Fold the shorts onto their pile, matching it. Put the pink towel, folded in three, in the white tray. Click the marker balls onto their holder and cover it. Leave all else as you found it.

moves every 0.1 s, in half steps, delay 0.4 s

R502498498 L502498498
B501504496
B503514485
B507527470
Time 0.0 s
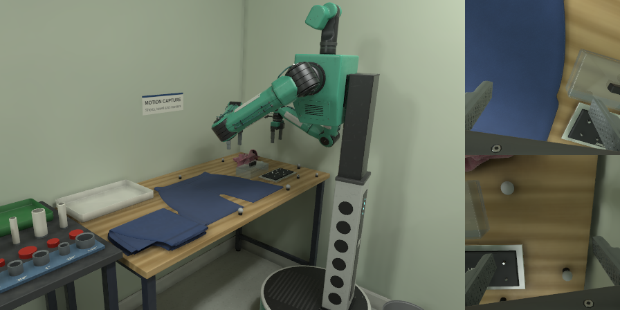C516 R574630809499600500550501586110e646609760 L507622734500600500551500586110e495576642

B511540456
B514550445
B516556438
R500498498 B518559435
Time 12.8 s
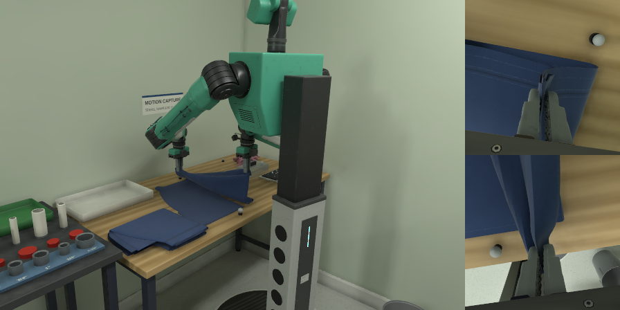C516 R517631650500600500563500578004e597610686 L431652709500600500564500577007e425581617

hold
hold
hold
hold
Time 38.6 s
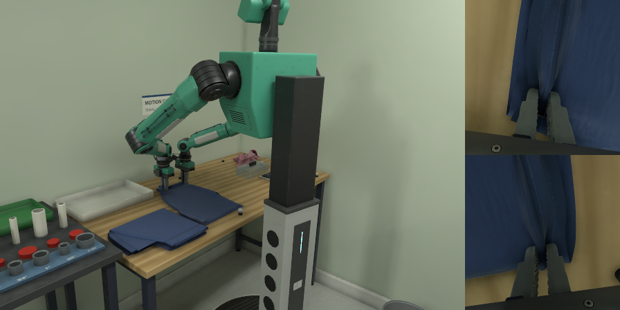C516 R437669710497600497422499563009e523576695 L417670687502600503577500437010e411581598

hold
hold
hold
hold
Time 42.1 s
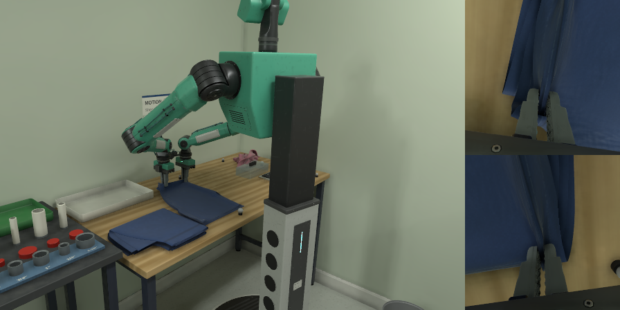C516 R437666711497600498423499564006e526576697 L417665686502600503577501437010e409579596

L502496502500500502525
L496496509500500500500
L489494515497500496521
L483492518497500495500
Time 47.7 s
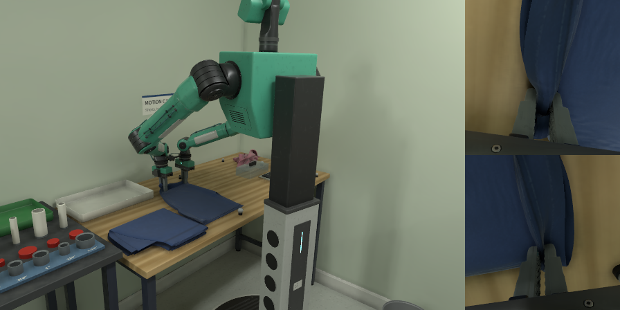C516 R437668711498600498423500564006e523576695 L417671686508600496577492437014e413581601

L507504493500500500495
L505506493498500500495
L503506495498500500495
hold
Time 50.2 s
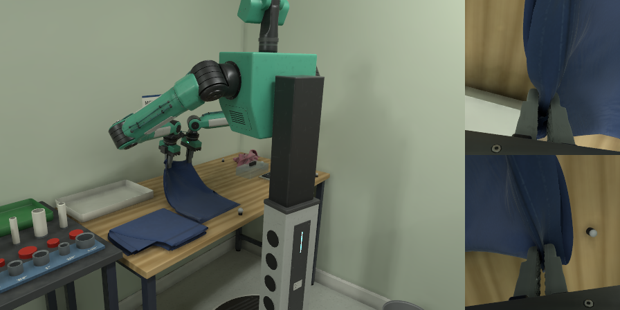C516 R444635705483598510424480563006e545569716 L423635680487598515576519438010e400572584

R504494499
hold
hold
hold
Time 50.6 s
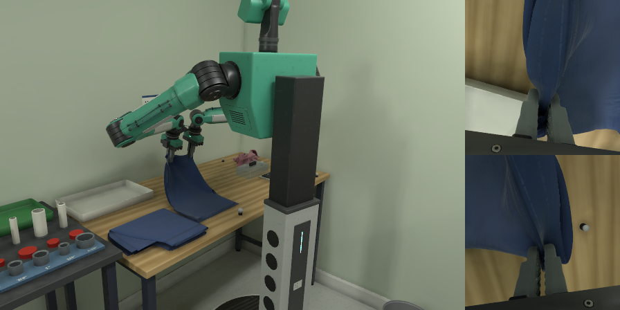C516 R445627704479597512425476562006e548567719 L425628679484597517575524438010e398570583

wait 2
R507486494502500502500 L505486497500500502500
R511474492503500504500 L511472492503500504500
R516458489503500505500e511484514 L516456489503500505500
R518448486505500505500e511480516 L518446486504500507500
R519442484506500507500e511480516 L520440486506500507500
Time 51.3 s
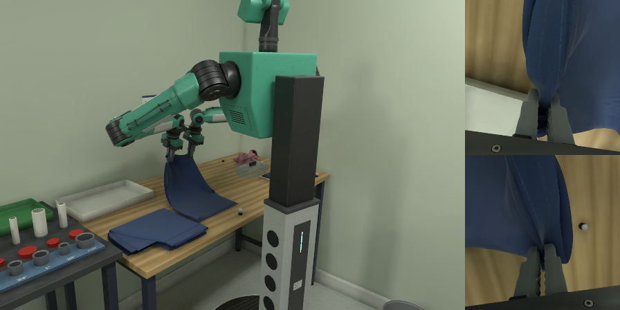C516 R446627704479597513425476561006e549567719 L426627678484597518575524438010e398570583

R521440483506500507500 L522438485506500507500
R519434484506500507500 L522434485506500507500
R519434484506500507500 L520432486506500507500
R519436484506500507500 L520434486506500507500
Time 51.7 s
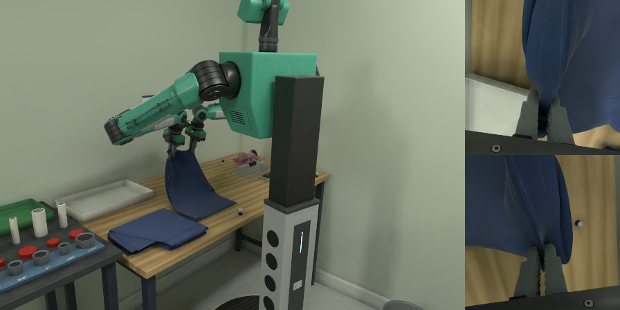C516 R448619702476596515426472561006e551564722 L428620677480596520574528439010e396568582

R520436486507500507500 L520434486506500507500
R518434486507500507500 L518432486506500509500
R516434487506500507490 L518434486506500509500
R516434487506500507500 L516434489506500509500
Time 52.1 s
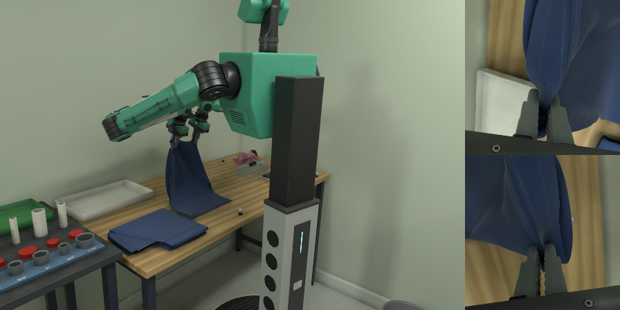C516 R452606698471594519427465560006e555560725 L432606674476594524573534440009e394564583

R516434487507500507500 L516432489506500509500e492468522
R514432489508500509500 L516430489506500509500e484446524
R514432489508500509500 L516430489508500509500e480428524
R514432489508500511500 L514432489508500509500e478416521
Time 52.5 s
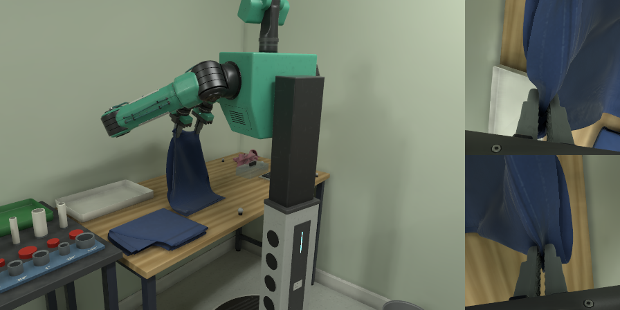C516 R455592696466591523430459558005e556555727 L435592671470591529570541442009e393561585

R514430489508500511500 L514432489508500509500e482410522
R512430489508500509500 L514430489506500509500e484406520
R512430489508500509500 L514428489506500509500e489406518
R513430491508500511500 L514428491508500509500e498402519
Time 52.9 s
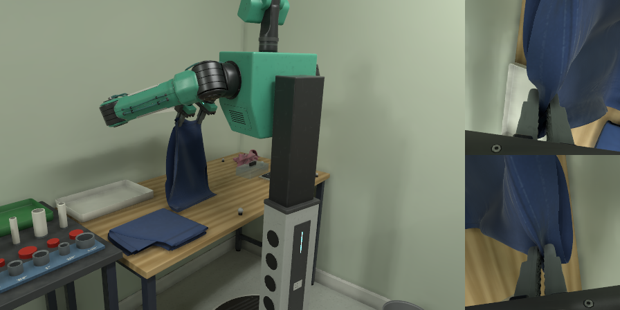C516 R458578693461588528432452555005e556549729 L438578669465587533567549445009e390550590

R513432491508500511500 L513432491508500509500e497402515
R511436492508500509500 L511436492506500509500e504410509
R509444492507500507500 L509444492506500507500e504420501
R505458495505500505500 L507456494505500505500e506444501
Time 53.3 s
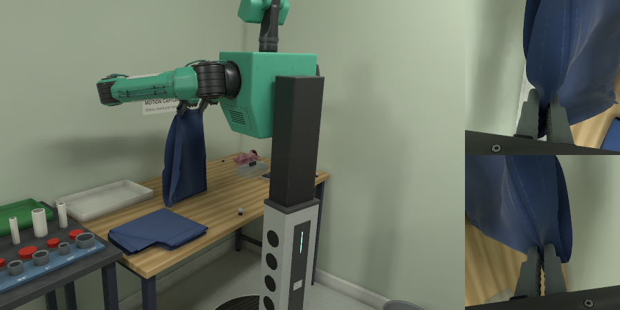C516 R461563691455583533436444552005e555543731 L440563667459583538564556447009e387530594

R503470495503500504500 L505468495503500504500e504458497
R504484497 L504482497
hold
hold
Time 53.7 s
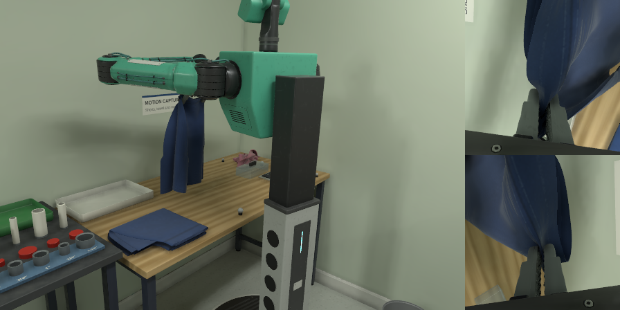C516 R463550690449578537440437549005e553536732 L442551665454578542560562450009e387511596

hold
L504498497
hold
hold
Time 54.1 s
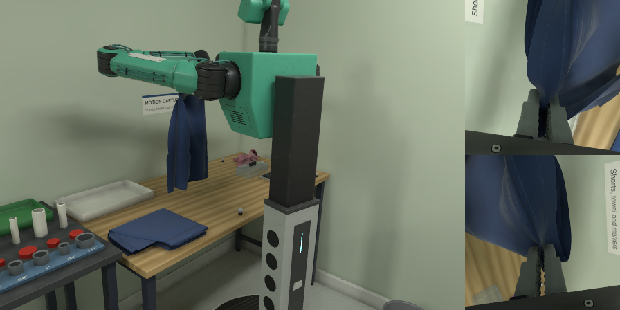C516 R463547689448577538440436549005e553534732 L443547665453577543559564451009e388505596

hold
hold
hold
hold
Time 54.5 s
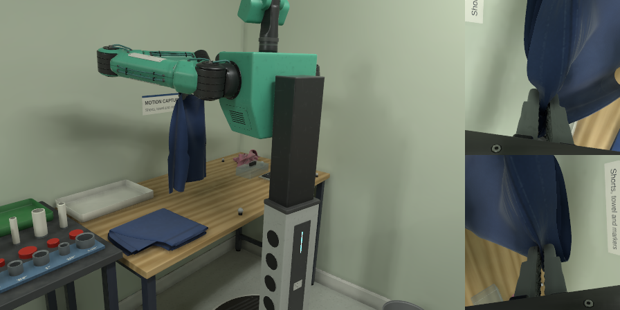C516 R463547689448577538440436549005e553534732 L443547665453577543559564451009e388505596

hold
hold
hold
hold
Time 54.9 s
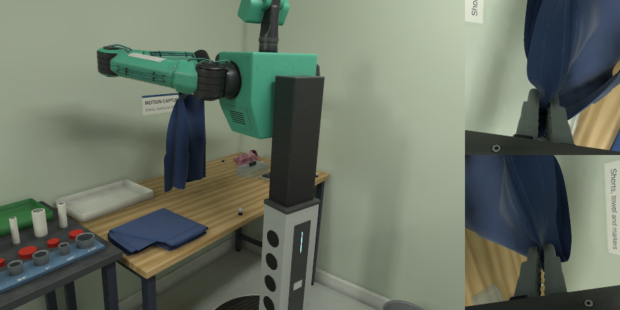C516 R463547689448577538440436549005e553534732 L443547665453577543559564451009e388505596

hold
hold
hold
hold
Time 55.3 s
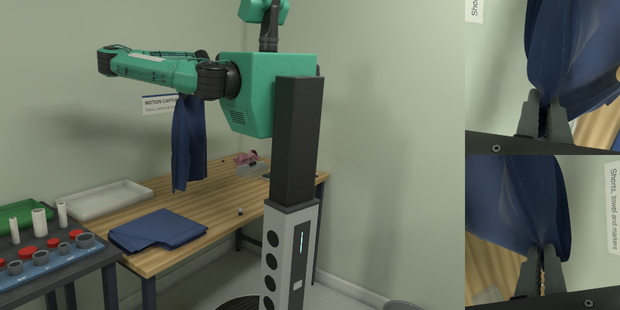C516 R463547689448577538440436549005e553534732 L443547665453577543559564451009e388505596

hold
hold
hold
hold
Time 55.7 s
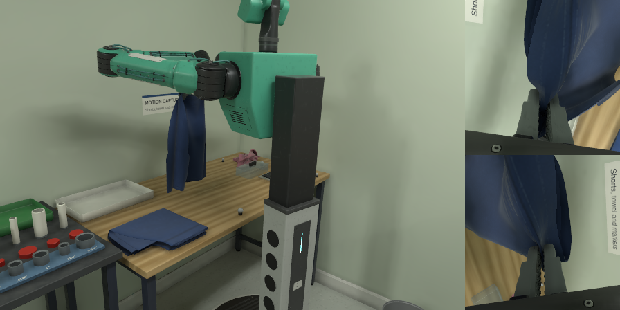C516 R463547689448577538440436549005e553534732 L443547665453577543559564451009e388505596

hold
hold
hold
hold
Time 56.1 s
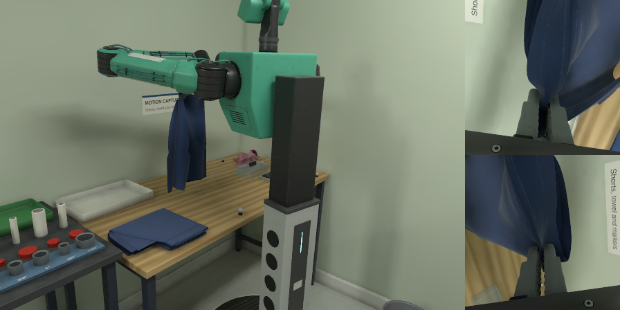C516 R463547689448577538440436549005e553534732 L443547665453577543559564451009e388505596

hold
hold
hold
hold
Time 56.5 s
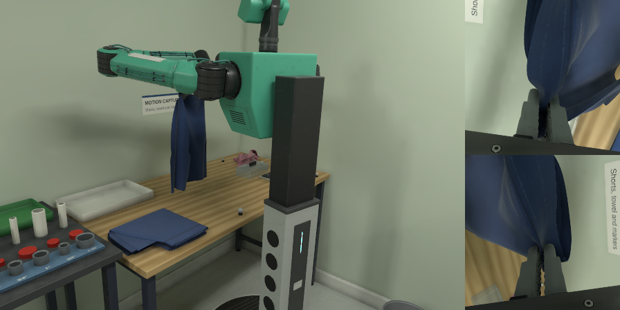C516 R463547689448577538440436549005e553534732 L443547665453577543559564451009e388505596

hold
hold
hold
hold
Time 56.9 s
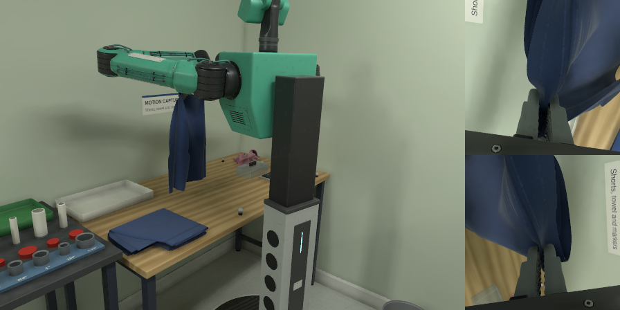C516 R463547689448577538440436549005e553534732 L443547665453577543559564451009e388505596

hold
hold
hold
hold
